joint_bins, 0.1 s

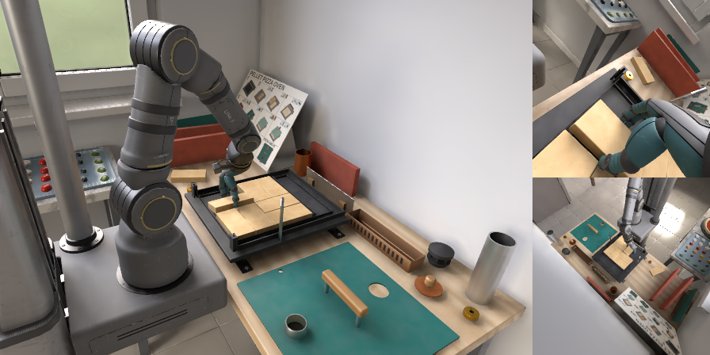R joints -10 8 15 133 36 34 -94, 312 184 65, 0 -23 -97, 1 97 -23, 51, tips 12 8 104, 18 71 105, 4 72 105. Torso joints 517. Base. Camera -42 -589 601, 45 75 -48, 87 -50 4

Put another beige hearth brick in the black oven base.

128 128 128 128 128 128 128 119 127 118 129 128 134 129 128 131 128 128 128 128 128
